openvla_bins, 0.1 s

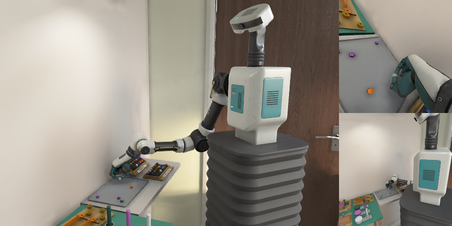R -256 340 1335, -4 98 18, -99 -1 -15, 3, tips 17 33 107, 18 58 108, 7 43 70, -10 41 62, -22 40 56. Base. Camera 1445, 0 -98 -19

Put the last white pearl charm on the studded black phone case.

139 123 139 128 117 126 0 128 128 128 128 128 128 128 128 128 128 128 128 128 128 128 128 128 128
